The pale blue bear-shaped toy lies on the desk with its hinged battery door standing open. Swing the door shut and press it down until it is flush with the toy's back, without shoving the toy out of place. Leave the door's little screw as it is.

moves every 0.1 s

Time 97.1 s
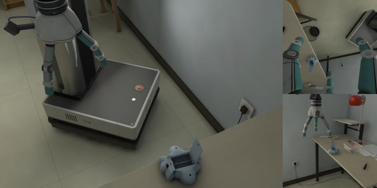C546 R456608378500600500532501595142t500418647i571541647m429541647e455547404

hold
Rt500508503i497498502m503498502
Rt500537510i482491507m517490507
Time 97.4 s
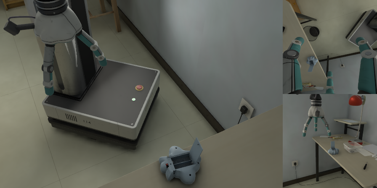C546 R456608378500600500532501595142t500420647i570541647m430541647e455547404

Rt500569507i462482510m536479510
Rt500591489i451476507m547472507
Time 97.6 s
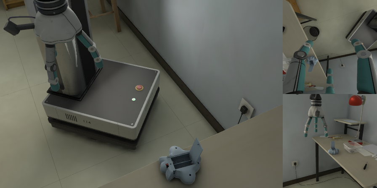C546 R456608378500600500532501595102t500453657i556534653m444533653e455547404

Rt500579476i457479502m542475502
Rt500546478m526484499
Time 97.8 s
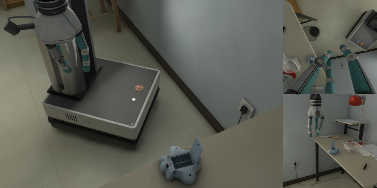C546 R456608378500600500532501595034t500512645i526519657m472515657e455547404

Rt500518488i494497500m506496500
Rt500505496i498498499m502499499
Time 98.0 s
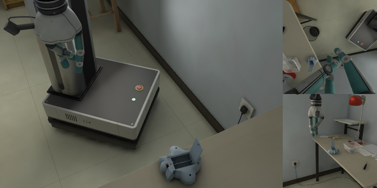C546 R456608378500600500532501595030t500528635i516514656m482510656e455547404

Rt500494504i496496492m507497492
Rt500481510i491492474m507497473
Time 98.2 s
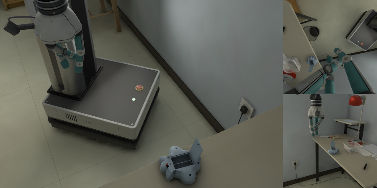C546 R456608378500600500532501595028t500529634i514512654m484509654e455547404

Rt500473513i500496459m503499458
Rt500478509i506500464m494504462
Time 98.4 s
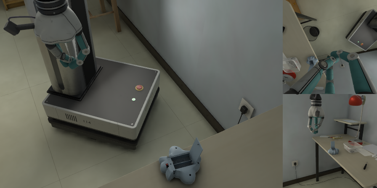C546 R456608378500600500532501595013t500520637i511505635m489504634e455547404

Rt500482509i505504474
Rt500489504i502503490m497504492
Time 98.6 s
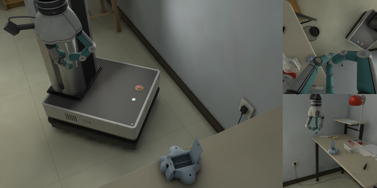C546 R456608378500600500532501595008t500504646i514508613m486508612e455547404

Rt500496501i503502497m498501497
Ri502501498
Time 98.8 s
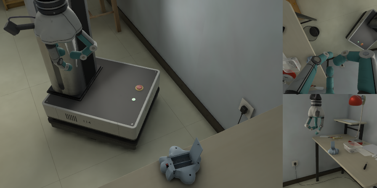C546 R456608378500600500532501595009t500501646i516509611m484509611e455547404

R505500499499500500500
R513500498498499500500
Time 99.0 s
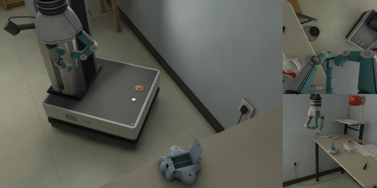C546 R457608378500600499532501595009t500500647i517509609m484509609e456547404

R524500496497499500500
R535500494495498499500
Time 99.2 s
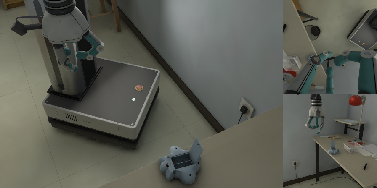C546 R461608377500600497531503595009t500500647i517509609m484509609e460547405

R544499493494498499500
R549499492493498499500
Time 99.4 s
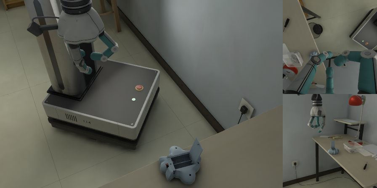C546 R471608375501600492529507595009t500500647i517509609m484509609e467547405

R550498491493498498500
R550498491493497498500
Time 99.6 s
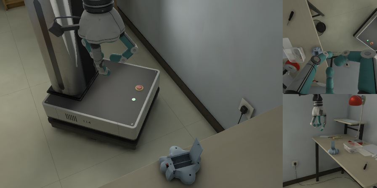C546 R482608373502599487528512595009t500500647i517509609m484509609e476547406

R550498492493498498500
R550497492493498497500
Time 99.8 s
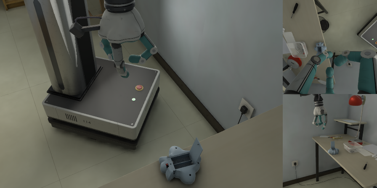C546 R493607371503598482526516595009t500500647i517509609m484509609e485547407

R550497491494498496500
R550497491494498496500
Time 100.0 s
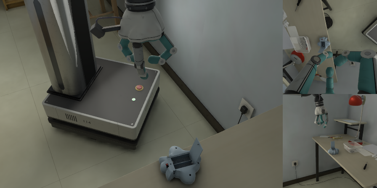C546 R503606369506597478525520595009t500500647i517509609m484509609e493547407

R550496491493499496500
R549495492493499496500
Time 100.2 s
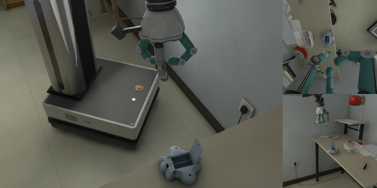C546 R512606367508596474525523594009t500500647i517509609m484509609e501547408

R549495491494499495500
R550495491494499495500
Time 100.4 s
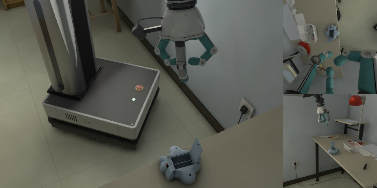C546 R525605365512594469525528593009t500500647i517509609m484509609e508547408

R548495491495499495500
R545495492495499495500
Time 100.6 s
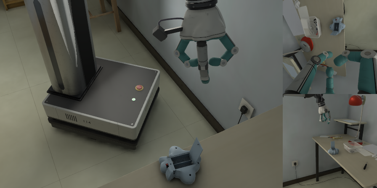C546 R534604363514593466526530592009t500500647i517509609m484509609e516547408

R537495493496499496500
R527496496497499497500
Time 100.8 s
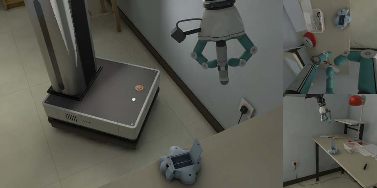C546 R545602361518591462526533591009t500500647i517509609m484509609e522547407

R515498498498500498500
hold
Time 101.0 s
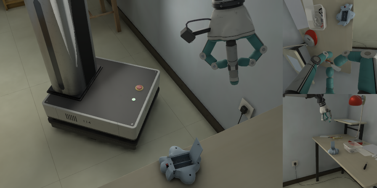C546 R548602361519590461526534590009t500500647i517509609m484509609e524547407

hold
R499500500
